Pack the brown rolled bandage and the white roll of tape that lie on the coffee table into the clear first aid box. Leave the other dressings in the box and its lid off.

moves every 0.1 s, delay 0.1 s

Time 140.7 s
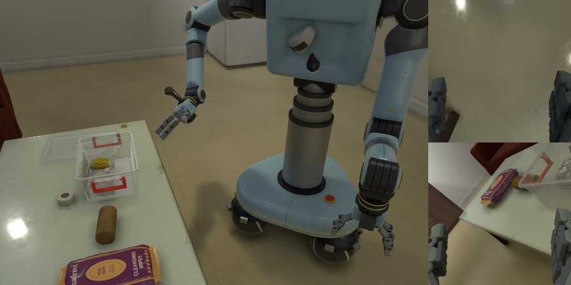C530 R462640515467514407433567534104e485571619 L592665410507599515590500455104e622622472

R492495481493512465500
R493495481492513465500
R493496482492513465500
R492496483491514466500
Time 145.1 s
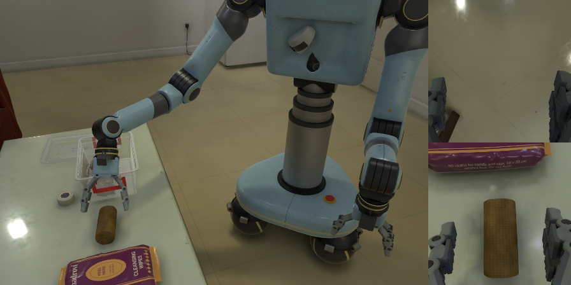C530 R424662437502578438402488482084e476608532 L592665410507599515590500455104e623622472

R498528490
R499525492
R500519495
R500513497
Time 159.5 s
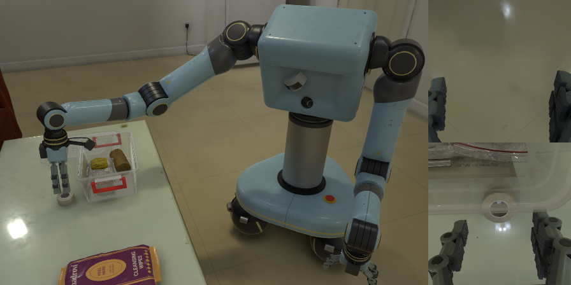C530 R382663472492600498527500404070e451614520 L597709420514595527589499455104e624657475

R495529500
R496522500
R498516499
R499510500
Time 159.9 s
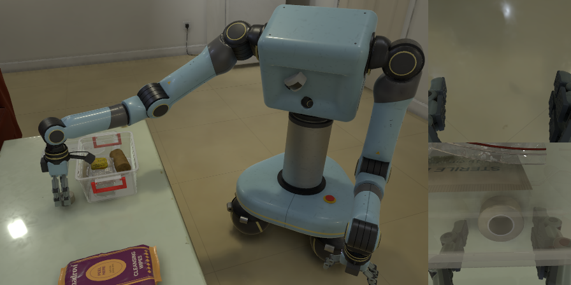C530 R380676472492600498527500404070e451614516 L597709420514595527589499455104e624657475

hold
hold
hold
R500500500500500500477
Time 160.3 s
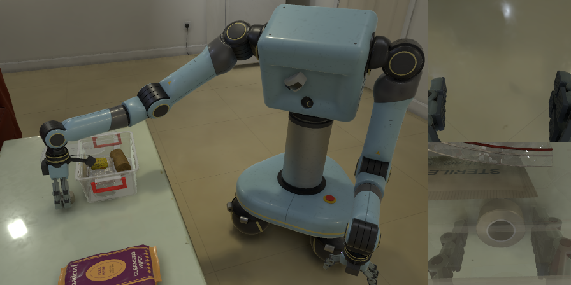C530 R380678472492600498527500404070e452613515 L597709420514595527589499455104e624657475

hold
hold
hold
hold
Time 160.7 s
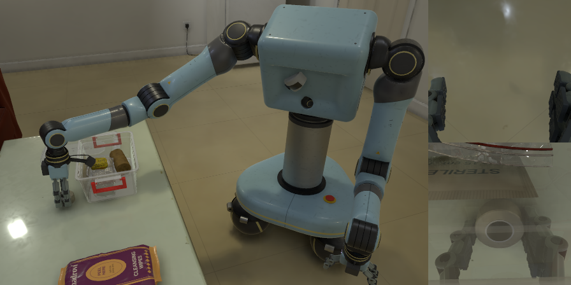C530 R380678472492600498528500404050e452613515 L597709420514595527589499455104e624657475

hold
R500499500500500500497
hold
hold
hold
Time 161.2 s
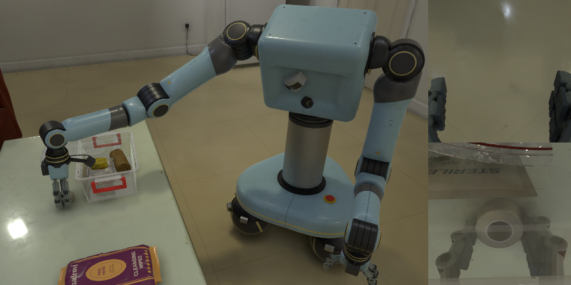C530 R380678472492600498528500404049e452613514 L597709420514595527589499455104e624657475

hold
R500490500
R500479500
R500465501 L500499500
R500455501
R500446501
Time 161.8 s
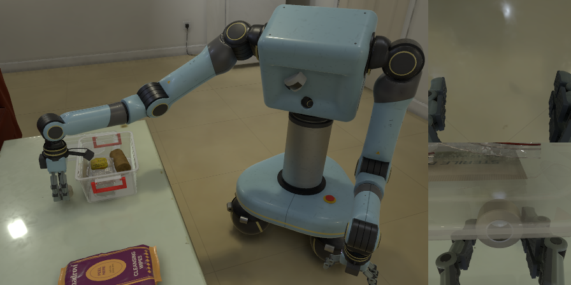C530 R379669472492600498528500404049e451613517 L597709420514595527589499455104e624657475

R502443501500500500500
R509445504
R518453510
R533475517500500499500
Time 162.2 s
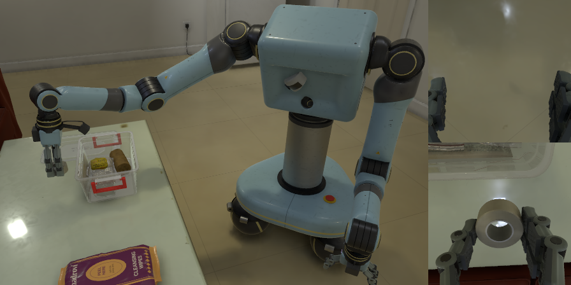C530 R381646472491600497528500404049e448609520 L597709420514595527589500455104e624657475

R546497523
R552510526
R553511526
R550511525
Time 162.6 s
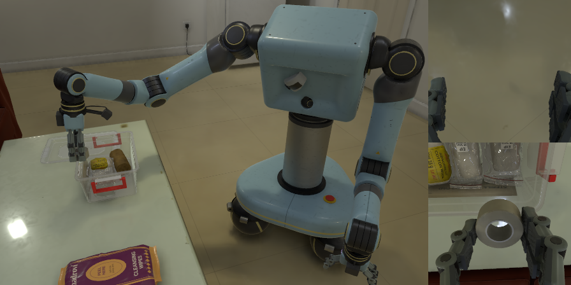C530 R398641481489599498528501404049e448615541 L597709420514595527589500455104e624657475

R546510522499500497500
R536507517
R524504512
R512502506
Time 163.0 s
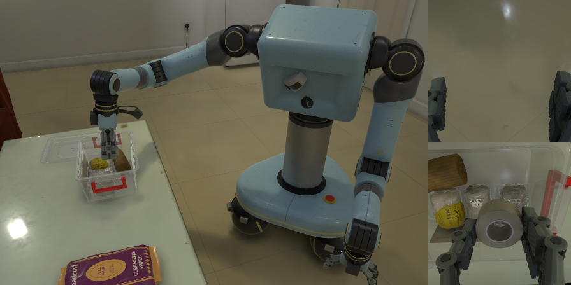C530 R417645489489599497528500404049e447605565 L597709420514595527589500455104e624657475

R504501502500500498500
hold
hold
R501507499
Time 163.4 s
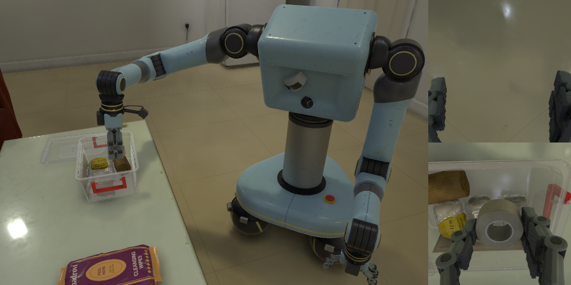C530 R420646491491600497528500404049e446601568 L597709420514595527589500455104e624657475

R502516499500500499500
R503526498
R504532498
R505535497501500499500
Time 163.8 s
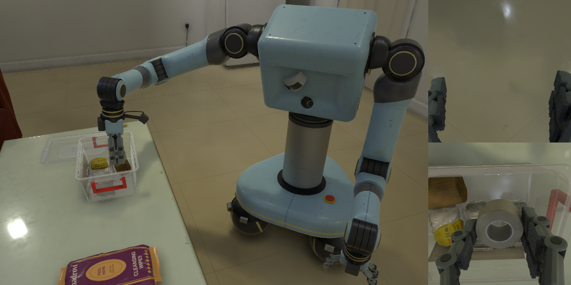C530 R421652490492600497528500404049e448607567 L597709420514595527589500455104e624657475

R504533498
R502529498
R501525499
R501522500
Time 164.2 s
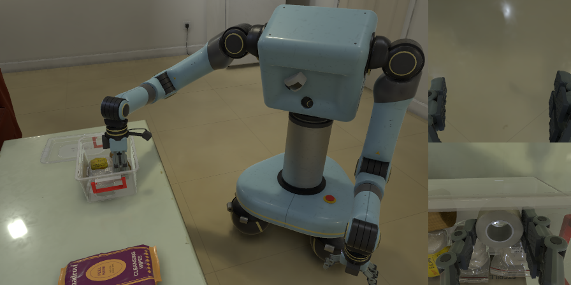C530 R422667489494600498528500404049e454619564 L597709420514595527589499455104e624657475

R501519501
R501514500
R500510500
R500506500
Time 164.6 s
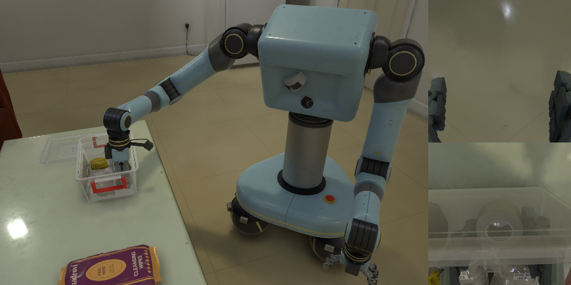C530 R422676489494600498528500404049e458625563 L597709420514595527589499455104e624657475

R500502500500500500510
hold
R500500500
hold
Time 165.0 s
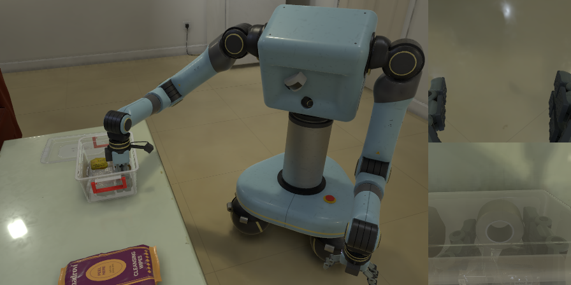C530 R422677489494600498528500404057e459626562 L597709420514595527589499455104e624657475

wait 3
R500499500
hold
hold
R500492500
R500484500
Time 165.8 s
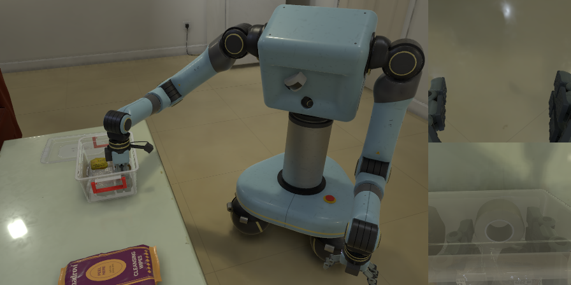C530 R422677489494600498528500404059e459626562 L597709420514595527589499455104e624657475

R500476501
R500470501499501500500
R499461501499501501500
R498455502
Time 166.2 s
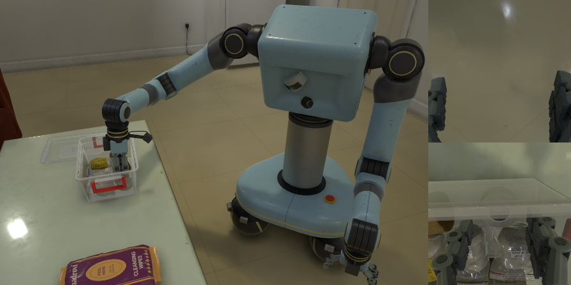C530 R422666489493600497527499404059e454619564 L597709420514595527589500455104e624657475

R497451503
R496450503500500500525
R496452501
R495458500500500500500
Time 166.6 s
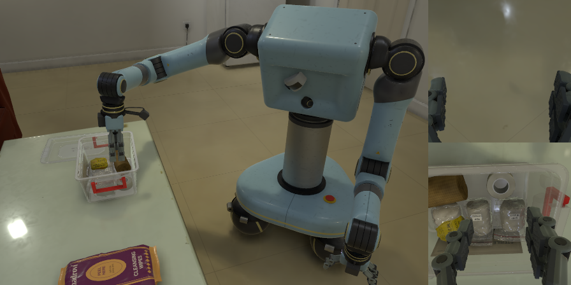C530 R421645490492600497527500404063e447604567 L597709420514595527589500455104e624657475

R496469500
R497480500
R498490500
hold
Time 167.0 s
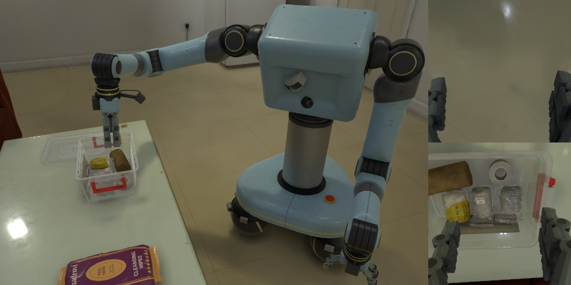C530 R419633490492600497527499404084e444597566 L597709420514595527589499455104e624657475

hold
hold
hold
hold
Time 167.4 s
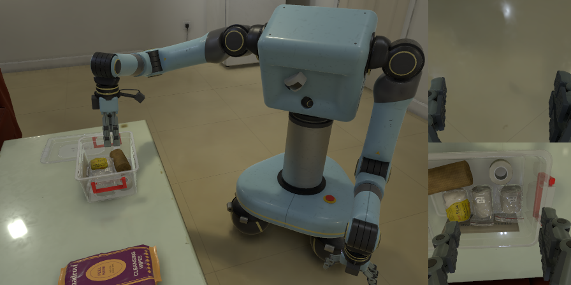C530 R419633490492600497527500404084e444598565 L597709420514595527589499455104e624657475

hold
hold
hold
hold
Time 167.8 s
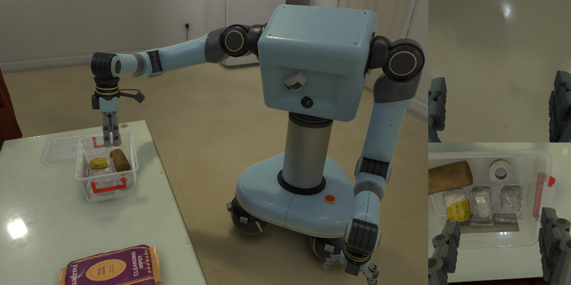C530 R419633490492600497527500404084e444598565 L597709420514595527589499455104e624657475

done
